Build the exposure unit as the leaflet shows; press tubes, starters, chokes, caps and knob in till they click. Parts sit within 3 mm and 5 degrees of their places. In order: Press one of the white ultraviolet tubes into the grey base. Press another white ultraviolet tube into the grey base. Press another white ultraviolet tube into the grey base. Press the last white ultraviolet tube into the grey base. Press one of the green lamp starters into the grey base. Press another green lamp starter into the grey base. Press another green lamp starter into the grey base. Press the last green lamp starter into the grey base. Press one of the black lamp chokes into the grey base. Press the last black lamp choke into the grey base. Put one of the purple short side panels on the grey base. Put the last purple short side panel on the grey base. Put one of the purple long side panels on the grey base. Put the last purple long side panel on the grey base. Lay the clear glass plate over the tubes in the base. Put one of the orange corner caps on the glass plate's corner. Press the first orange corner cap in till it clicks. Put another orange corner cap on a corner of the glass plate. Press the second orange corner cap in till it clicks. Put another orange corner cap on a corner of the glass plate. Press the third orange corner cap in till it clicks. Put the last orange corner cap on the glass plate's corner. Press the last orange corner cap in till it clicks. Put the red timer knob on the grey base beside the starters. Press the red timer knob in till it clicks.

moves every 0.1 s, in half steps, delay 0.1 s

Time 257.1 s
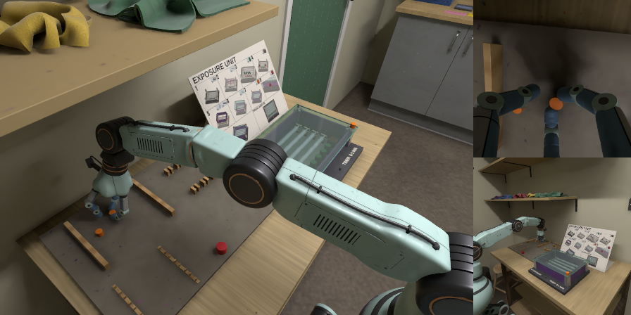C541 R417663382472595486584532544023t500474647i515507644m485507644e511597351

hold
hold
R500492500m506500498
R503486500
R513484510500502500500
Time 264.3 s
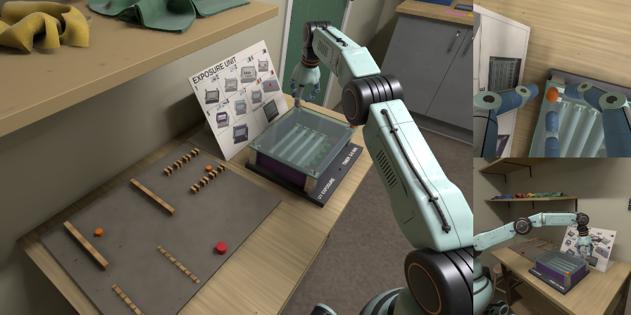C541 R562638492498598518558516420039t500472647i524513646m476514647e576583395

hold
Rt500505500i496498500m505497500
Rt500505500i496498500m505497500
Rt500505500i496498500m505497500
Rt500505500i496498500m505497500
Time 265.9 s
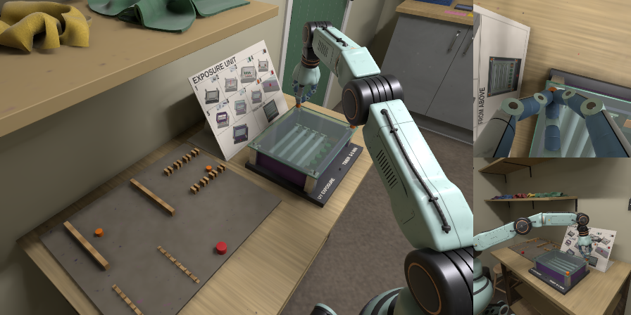C541 R562638492498598518558516420000t500493647i507504647m494504648e576583395

hold
Rt500505498
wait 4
Rm507496496
hold
R499500498
R497502500t500504497m506497496
hold
R500504500
R500510500t500504498m506497497
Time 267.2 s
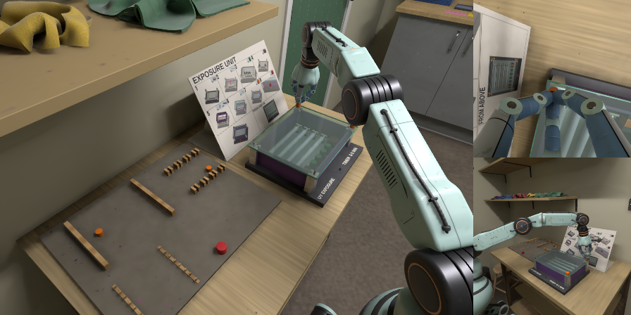C541 R562638492498598518558516420000t500493647i507504647m494504647e576583395

R500514500
R500520500
R500526503i495497497
R500530503t500504498m505498498
R498536504
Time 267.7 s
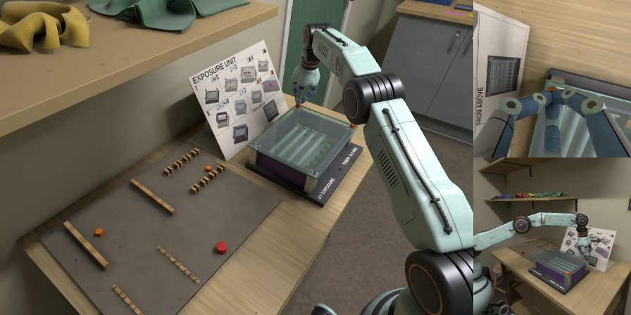C541 R562639492498598519558517420000t500492647i508503646m495503646e576582395

Rt500504498
Rm504500499
hold
Rt500504498
R499532506t500503498i495499499
R499516506t500498499i500502500m498504501
R498500504t500487500i509507501m488510502
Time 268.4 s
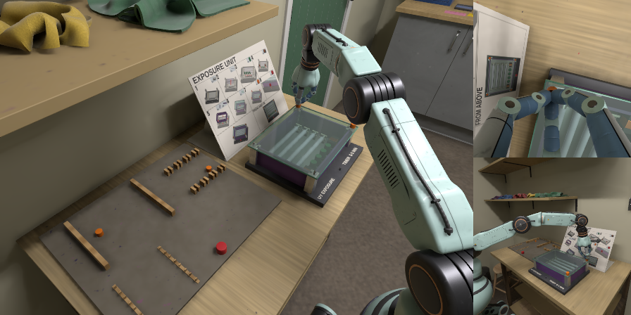C541 R562639492498598519558517420000t500491647i508502646m495502645e575581395

R494490499t500481500i515510501m481514502
R490482490i515510501m481512502
R475484476t500492500
R463494465t500498500i504503500m496501500
R449498451
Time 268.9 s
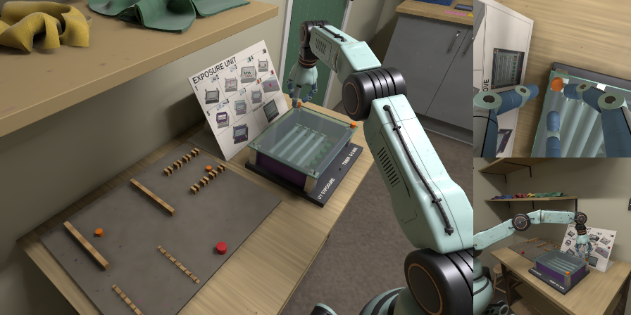C541 R558637489498598518558516420039t500472647i523513646m476515647e574578393

R437500440t500501500m501499500
R427500431i499500500m501499500
R422502427498496501500
R419502427497486503500t500501500
R417502428496478501500t500501500m501499500
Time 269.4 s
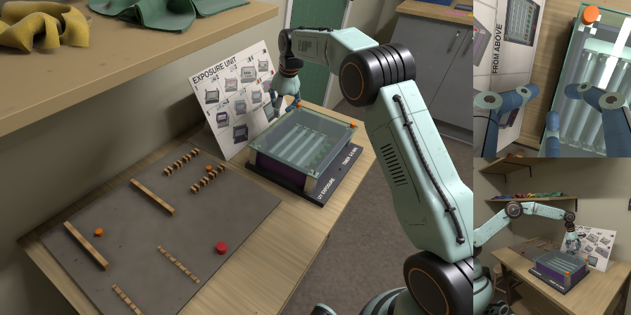C541 R540637471497598518560516421038t500473647i523513646m477514647e565561380

R417504428496472501500
R417506431495468504500
R417506431495466504500
R417506431495466504500
R417508431495466504500
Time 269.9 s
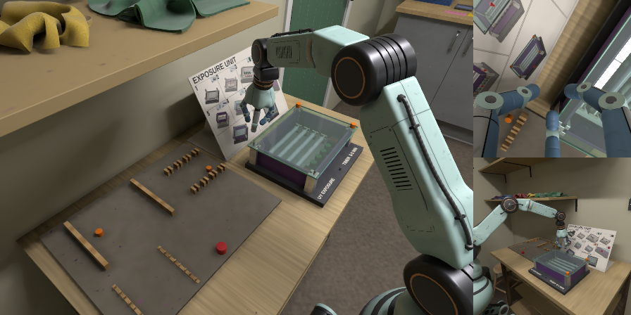C541 R517638452491599513579515441036t500474647i523513646m478513647e558554369

R415510432497464505500
R417510434499466506500
R414510434499468506500
R415510432497468505500
R417512434498470507500
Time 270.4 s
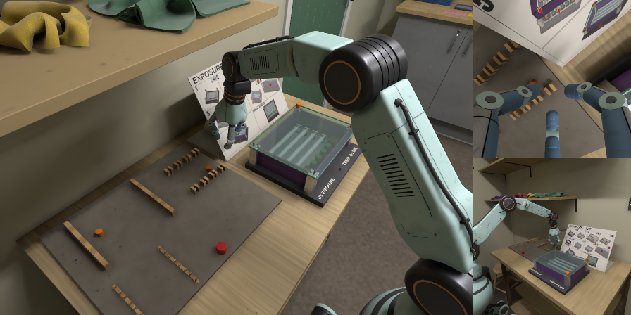C541 R493641433484598507593518468036t500474647i523513646m478513647e551552362

R417512434499472506500
R414512434499474506500
R414514434501478504500
R415514432501482504500
R415514432500488503500
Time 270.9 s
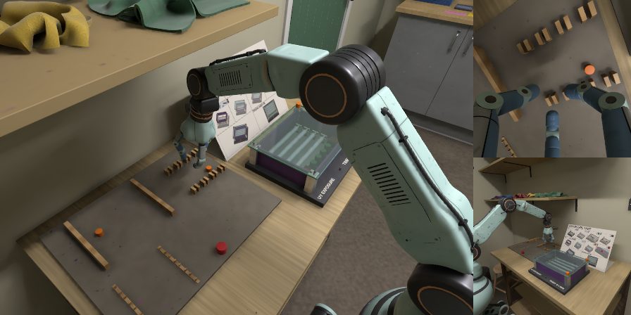C541 R472644417479598503597521490036t500474647i523513646m478513647e542554357

R415514432
R415514432
R415514432500500503500
R415514432
R416514430
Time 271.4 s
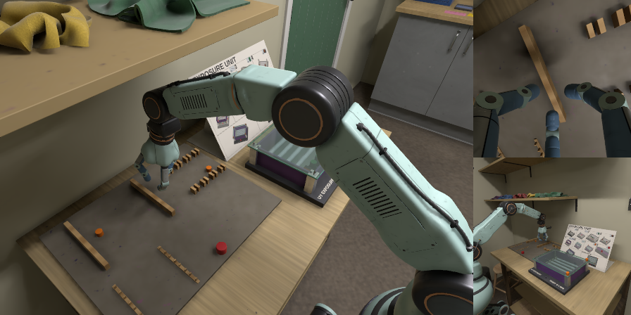C541 R446648396477597502597523495036t500474647i523513646m478513647e531560351

R417516431
R417516431
R420516431
R424514436
R434512443
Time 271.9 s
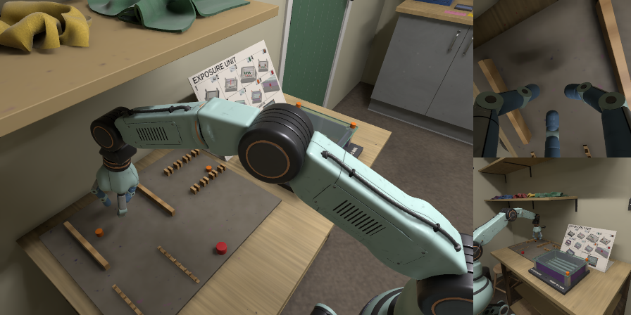C541 R424652378477597502597523495036t500474647i523513646m478513647e518573344

R445512452
R458510465
R471508475
R487504487
hold
